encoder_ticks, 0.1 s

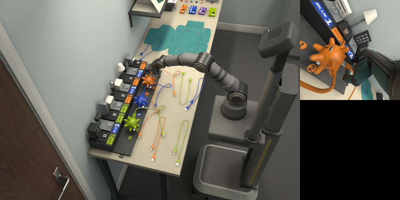R joints -2 42 -23 86 10 14 -16, 609 -186 94, -2 -31 -95, 99 -16 3, 6, tips 14 25 90, 15 50 92, 5 37 53. Torso joints 576. Base. Camera 139 1133 1491, 23 -60 -77, -96 -28 -7
2030,2522,1781,3032,2160,2205,1864,6,14,25,90,15,50,92,5,37,53,576,0,0,2048

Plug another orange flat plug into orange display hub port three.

1846,2575,1589,3066,2123,2162,1979,0,15,33,87,16,42,88,5,37,54,576,0,0,2048
